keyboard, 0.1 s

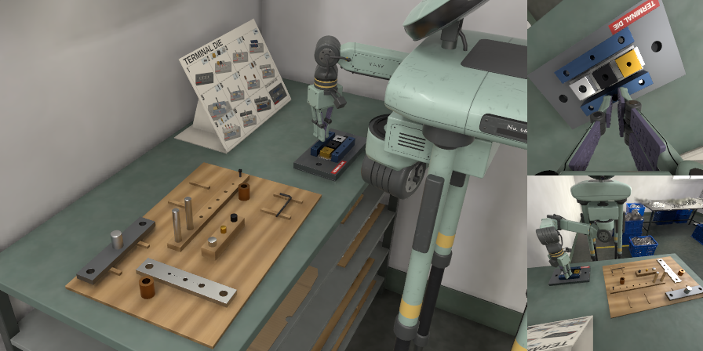R 176 790 1457, 1 100 0, -87 1 -50, 8. Base. Camera 1707, 0 54 84, 100 -1 0

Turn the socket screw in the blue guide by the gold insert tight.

> d2 w1 e13 x8
